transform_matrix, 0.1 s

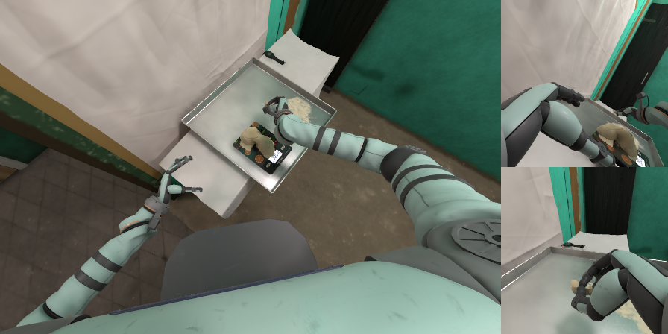R 624 -177 646, 58 47 -66, 67 -74 6, 0, tips 15 31 91, 17 42 92, 5 37 57. L 376 104 692, 23 -96 -18, -96 -19 -20, 81, tips 13 10 103, 18 -89 104, 3 -89 105. Camera 199 -12 1211, 32 -10 -94, -16 -99 5
right matrix: 0.462 0.667 0.584 0.624 0.474 -0.743 0.473 -0.177 0.750 0.058 -0.659 0.646; gripper: 0.000; thumb: 0.015 0.031 0.091; index: 0.017 0.042 0.092; middle: 0.005 0.037 0.057
left matrix: -0.159 -0.961 0.228 0.376 -0.222 -0.190 -0.956 0.104 0.962 -0.203 -0.183 0.692; gripper: 0.081; thumb: 0.013 0.010 0.103; index: 0.018 -0.089 0.104; middle: 0.003 -0.089 0.105

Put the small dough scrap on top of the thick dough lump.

right matrix: 0.412 0.723 0.555 0.589 0.520 -0.687 0.508 -0.148 0.748 0.079 -0.659 0.659; thumb: 0.015 0.035 0.089; index: 0.017 0.038 0.090
left matrix: -0.158 -0.961 0.228 0.376 -0.223 -0.191 -0.956 0.104 0.962 -0.202 -0.184 0.691
